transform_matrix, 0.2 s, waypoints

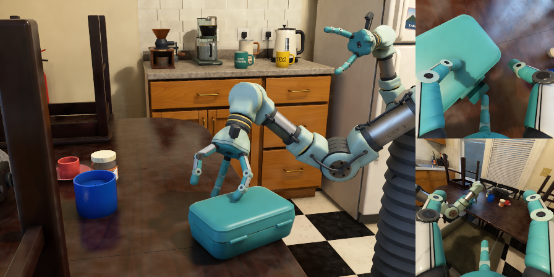R 417 -95 360, 28 96 -7, 90 -29 -34, 142, tips 0 -82 147, 71 41 147, -71 41 147. L 495 537 86, -3 65 -76, 54 65 53, 96, tips 0 56 147, 48 -28 147, -49 -28 146. Camera 55 1215 464, 54 -79 -30, -83 -56 0
right matrix: 0.344 0.897 0.279 0.417 -0.031 -0.286 0.958 -0.095 0.939 -0.338 -0.070 0.360; gripper: 0.142; thumb: 0.000 -0.082 0.147; index: 0.071 0.041 0.147; middle: -0.071 0.041 0.147
left matrix: -0.841 0.540 -0.031 0.495 0.393 0.650 0.651 0.537 0.372 0.535 -0.759 0.086; gripper: 0.096; thumb: 0.000 0.056 0.147; index: 0.048 -0.028 0.147; middle: -0.049 -0.028 0.146

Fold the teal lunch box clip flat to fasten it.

right matrix: 0.343 0.897 0.279 0.417 -0.031 -0.286 0.958 -0.095 0.939 -0.337 -0.070 0.360
left matrix: -0.867 0.497 0.030 0.490 0.407 0.672 0.619 0.538 0.287 0.549 -0.785 0.084; gripper: 0.095; thumb: 0.000 0.055 0.147; index: 0.047 -0.029 0.147; middle: -0.047 -0.028 0.146
